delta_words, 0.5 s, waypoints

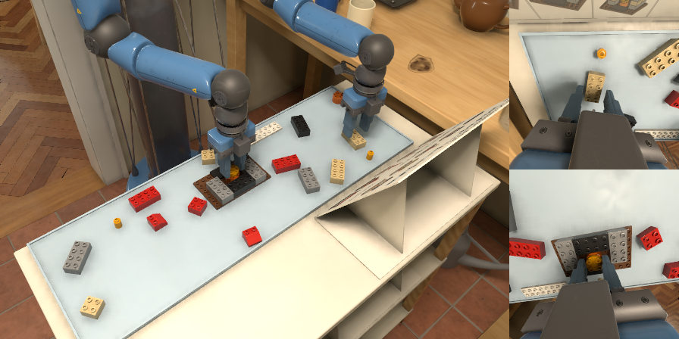R -32 748 687, 0 100 0, -77 0 -63, 30. L 277 752 833, 0 100 0, -89 0 -46, 41. Base. Camera 804, 2 74 67, 100 -3 0

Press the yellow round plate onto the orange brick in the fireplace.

R left 1 down 9 tipaway 0 close 6 L right 0 B500500500
